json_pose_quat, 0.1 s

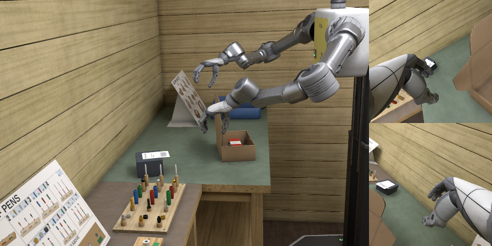R 637 -196 307, 35 23 -91, 89 21 40, 55, tips 13 15 134, 25 86 136, 7 86 135, -11 87 131. L 601 214 187, 10 -21 -97, -98 18 -13, 56, tips 13 -15 134, 25 -87 135, 6 -88 135, -11 -88 131. Base. Camera 648 1961 720, 4 -96 -27, -100 -3 -5
{"right": {"position": [0.637, -0.196, 0.307], "rotation": [0.070, 0.592, 0.776, 0.205], "gripper": 0.055, "thumb": [0.013, 0.015, 0.134], "index": [0.025, 0.086, 0.136], "middle": [0.007, 0.086, 0.135], "ring": [-0.011, 0.087, 0.131]}, "left": {"position": [0.601, 0.214, 0.187], "rotation": [0.029, 0.632, -0.766, 0.111], "gripper": 0.056, "thumb": [0.013, -0.015, 0.134], "index": [0.025, -0.087, 0.135], "middle": [0.006, -0.088, 0.135], "ring": [-0.011, -0.088, 0.131]}, "base": [0.000, 0.000, 0.000]}

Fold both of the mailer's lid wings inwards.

{"right": {"position": [0.634, -0.193, 0.256], "rotation": [-0.041, 0.595, 0.781, 0.186], "thumb": [0.012, 0.014, 0.134], "ring": [-0.011, 0.086, 0.131]}, "left": {"position": [0.602, 0.198, 0.181], "rotation": [0.131, 0.636, -0.746, 0.145], "gripper": 0.055, "index": [0.025, -0.085, 0.135], "middle": [0.007, -0.087, 0.135], "ring": [-0.011, -0.087, 0.131]}, "base": [0.000, 0.000, -0.001]}
